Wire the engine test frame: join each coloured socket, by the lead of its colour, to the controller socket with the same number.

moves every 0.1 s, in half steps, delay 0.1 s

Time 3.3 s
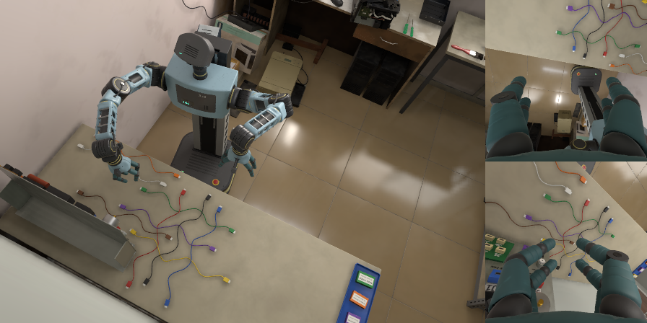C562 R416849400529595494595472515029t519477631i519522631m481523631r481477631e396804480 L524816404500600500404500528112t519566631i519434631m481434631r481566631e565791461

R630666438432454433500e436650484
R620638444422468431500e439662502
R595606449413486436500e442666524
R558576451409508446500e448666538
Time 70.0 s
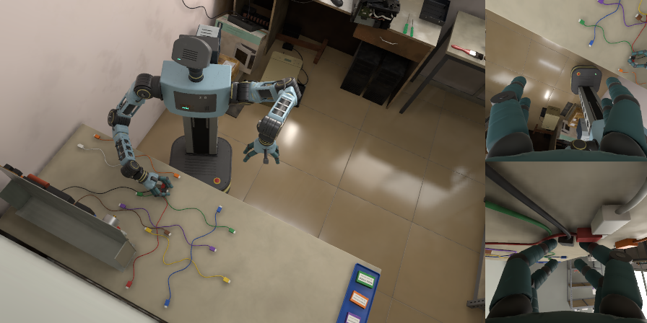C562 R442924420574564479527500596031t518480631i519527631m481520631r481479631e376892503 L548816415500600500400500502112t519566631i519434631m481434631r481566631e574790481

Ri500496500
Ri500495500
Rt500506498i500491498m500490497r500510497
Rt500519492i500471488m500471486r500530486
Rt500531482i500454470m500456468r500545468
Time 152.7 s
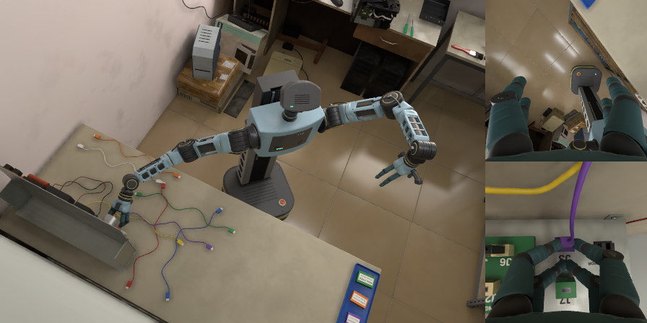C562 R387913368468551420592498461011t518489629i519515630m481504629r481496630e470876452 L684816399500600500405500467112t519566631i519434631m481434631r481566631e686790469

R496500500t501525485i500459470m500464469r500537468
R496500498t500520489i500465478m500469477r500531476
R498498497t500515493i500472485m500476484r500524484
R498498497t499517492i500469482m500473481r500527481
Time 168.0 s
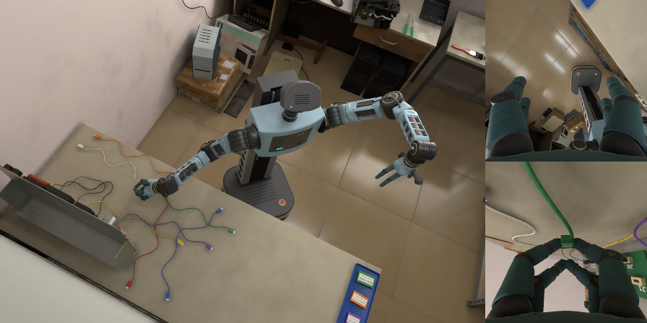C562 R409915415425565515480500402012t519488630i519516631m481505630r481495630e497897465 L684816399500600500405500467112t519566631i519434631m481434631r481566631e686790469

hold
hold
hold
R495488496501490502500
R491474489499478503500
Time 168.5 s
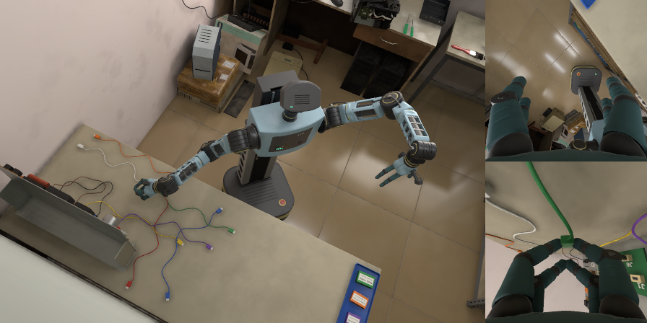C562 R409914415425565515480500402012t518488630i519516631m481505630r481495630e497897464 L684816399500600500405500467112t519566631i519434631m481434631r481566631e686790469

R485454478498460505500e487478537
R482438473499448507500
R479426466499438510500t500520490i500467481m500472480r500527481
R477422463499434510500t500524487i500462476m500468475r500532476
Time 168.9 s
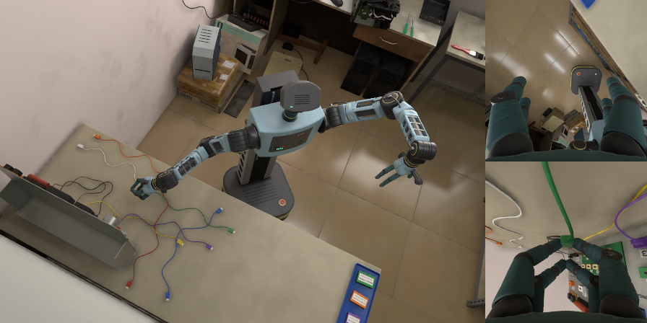C562 R407906411422562498503499400012t518488630i519516631m481505630r481495630e495894469 L684816399500600500405500467112t519566631i519434631m481434631r481566631e686790469

R476424458498430508500t500527484i500458470m500464469r500536470
R474430455498430508500t500530480i500454464m500461463r500539463
R471440450498430505500t501533477i500452458m500458457r500542457
R467452443498430505500t501535473i500449450m500456450r500544450
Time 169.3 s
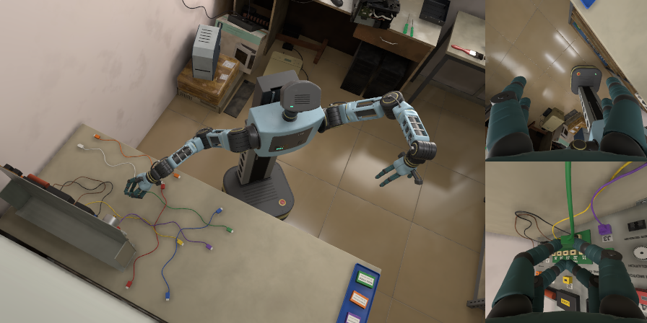C562 R403894402426559466541500409011t518489630i519516631m481504630r481495630e489887477 L684816399500600500405500467112t519566631i519434631m481434631r481566631e686790469

R464468436499428503500t500535474r500544451e444446499
R461480430498428501500e444462470
R457492423500430500500t499534475i500449451e439468445
R456504419500434500500
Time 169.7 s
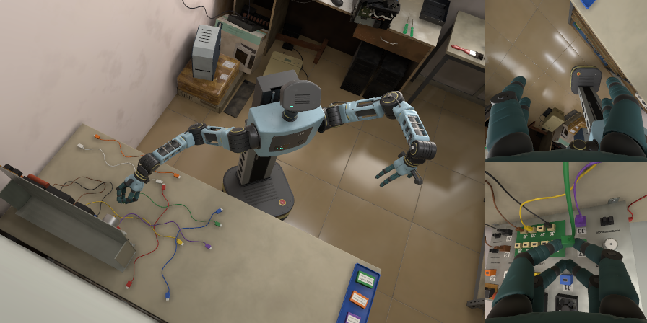C562 R397889391446558440574500433010t518489629i519516631m481504630r481496630e480878477 L684816399500600500405500467112t519566631i519434631m481434631r481566631e686790469

R456520419500444500500
R462534425500460500500
R468540440500476500500
R477540455
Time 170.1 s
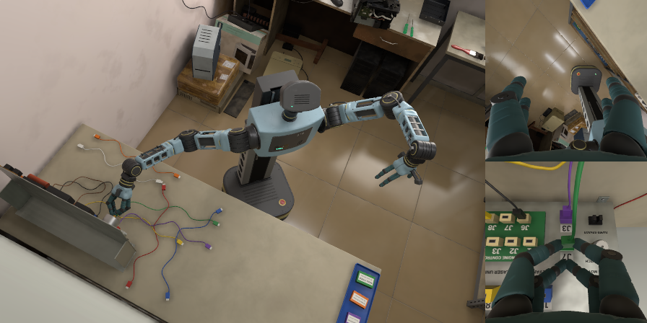C562 R391892376467558426591500459010t518489629i519516631m481504630r481496630e470873464 L684816399500600500405500467112t519566631i519434631m481434631r481566631e686790469

R486528476
hold
hold
Rt501530480i500452458m500459458r500541459
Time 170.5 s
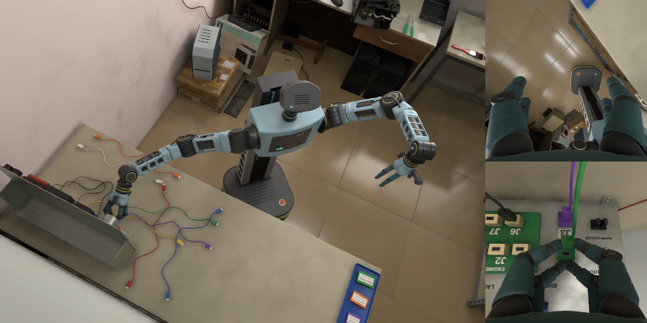C562 R388897372469559425592500462010t518489629i519516631m481504630r481496630e468872457 L684816399500600500405500467112t519566631i519434631m481434631r481566631e686790469

Rt501526485i500457467m500463468r500536468
Rt501521490i500462475m500469476r500531477
R499492498499500498500t500515493i500469482m500475483r500524484
R496482493496496493500t500516493
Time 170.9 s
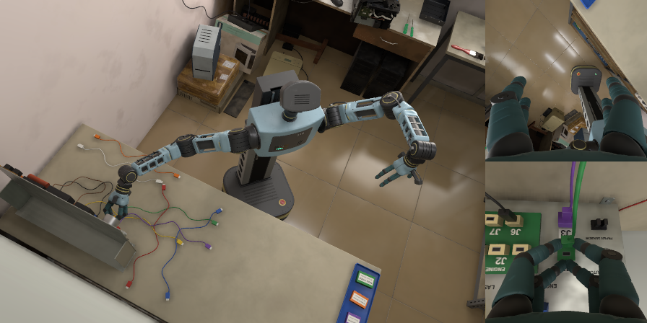C562 R388897372469559425592500462011t518488630i519516631m481505630r481495630e468872457 L684816399500600500405500467112t519566631i519434631m481434631r481566631e686790469

R493476488495496491500
R491480484495496491500
R491486484
R493492488
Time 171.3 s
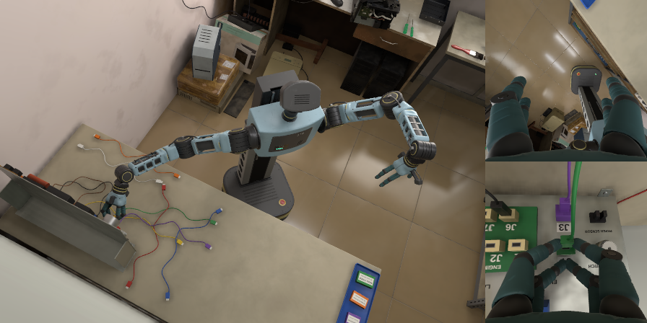C562 R387894369473558423593495464012t518488630i519515631m481505630r481495630e466870453 L684816399500600500405500467112t519566631i519434631m481434631r481566631e686790469

R495496491
R497496495
R497498495t500520490i500467480m500473480r500527481
Rt500523487i500462475m500468475r500532475
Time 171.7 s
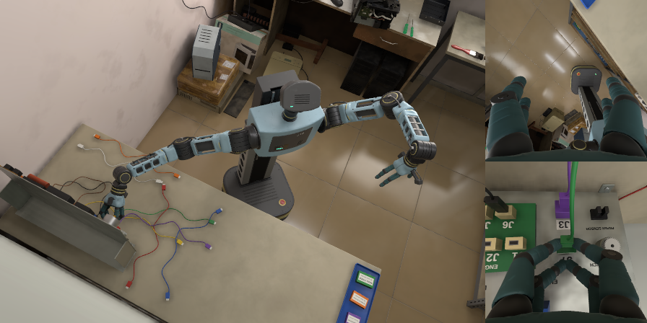C562 R386894368474558423593495464012t518488630i519515631m481505630r481495630e465868451 L684816399500600500405500467112t519566631i519434631m481434631r481566631e686790469

Rt500527484i500458469m500464469r500536469
R500500496t500530481i500454462m500461463r500539463
Rt500532478i500452456m500458457r500542457
Rt500535475i500450450m500456450r500544451
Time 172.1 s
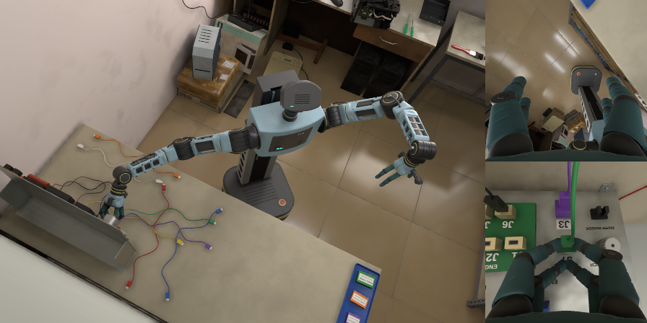C562 R386894368474558423593495464011t519489630i519515631m481504630r481496630e465868450 L684816399500600500405500467112t519566631i519434631m481434631r481566631e686790469

hold
hold
R495502491498498501500
R492502486
R491504480497498502500
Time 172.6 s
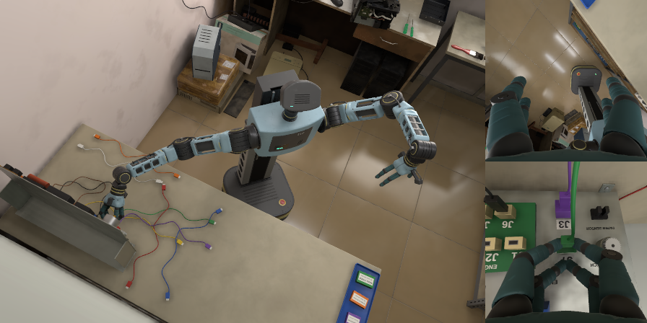C562 R386894367474558423593495464010t519489630i519515631m481504630r481496629e465868450 L684816399500600500405500467112t519566631i519434631m481434631r481566631e686790469

R489504476495498503500
R490506478
hold
Rt500534474i500449451
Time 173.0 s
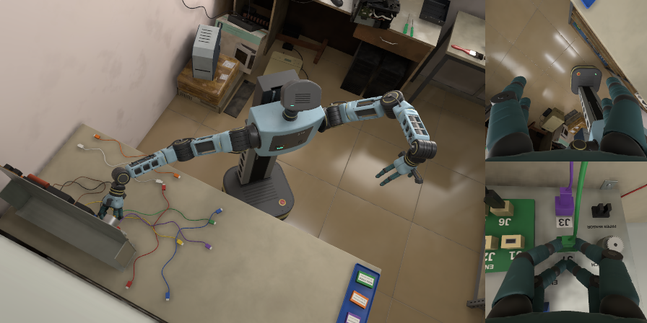C562 R385894366474557422594495465010t519490629i519516631m481504630r481496629e465867447 L685816400500600500405500467112t519566631i519434631m481434631r481566631e686790469

hold
hold
R500504491500502500500t499526483i500456467m500462465r500538466
R506502494502502499500t500510496i500482493m500484492r500515492
R508500498502502499500t500499500i500501500m500501500r500499500
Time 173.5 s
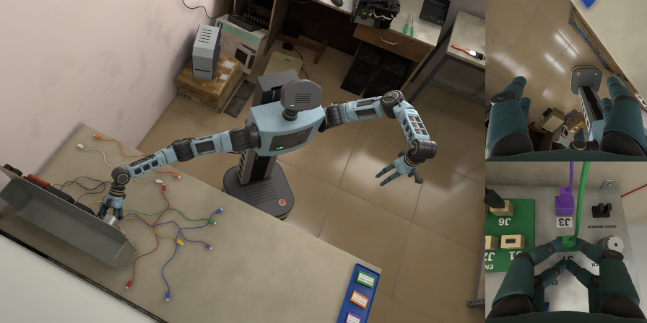C562 R385894366474557422594495465010t519490628i519517631m481504630r481496630e465867447 L685816400500600500405500467112t519566631i519434631m481434631r481566631e686790469

R509500500t500498500i500504500m500503500r500497500
R507500501t500497500i500505500m500504500r500496500
Ri500504500
Ri500499500
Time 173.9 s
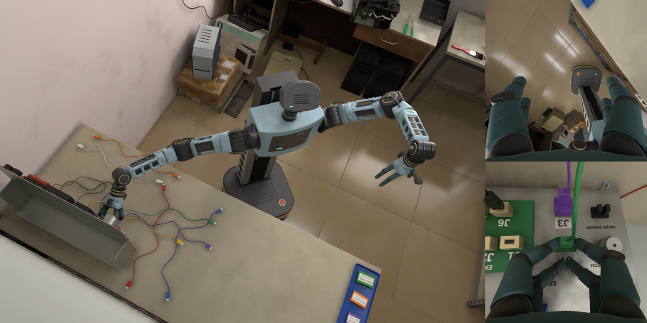C562 R386894366474558423593495465019t519485629i519519631m481508630r481492630e465868449 L684816399500600500405500467112t519566631i519434631m481434631r481566631e686790469

R505496504
R514494520501500502500
R524490539501500506500t500497500i500503500m500510500r500491500
R540482571500494509500t500494500m500512500r500489500
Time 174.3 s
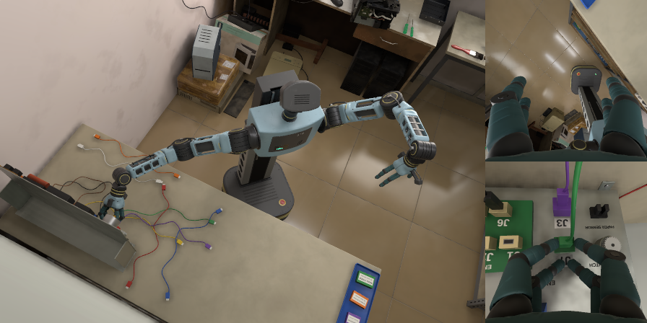C562 R387894366474558423593495465020t519483629i519519631m481509630r481490630e465868450 L684816399500600500405500467112t519566631i519434631m481434631r481566631e686790469

R552474599499486507500t500492501r500490500
R562468621497476506500t500497501m500506500e542522598
R573468629496468505500t500500501r500496501
R597476611497464502500r500498501
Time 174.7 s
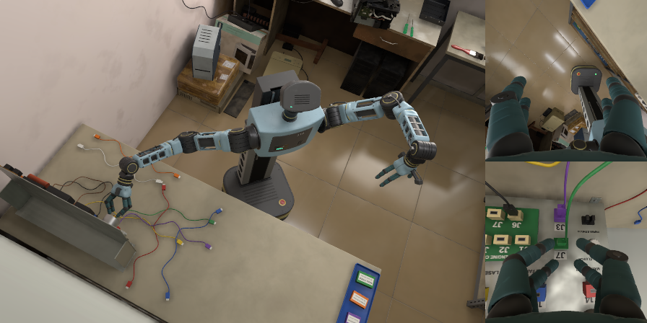C562 R394890380476557422595499470030t519476630i519522631m481521631r481480630e471873464 L684816399500600500405500467112t519566631i519434631m481434631r481566631e686790469

R621490581500462500500
R642504537502460499500
R651514499504460500500
R656522471504462500500
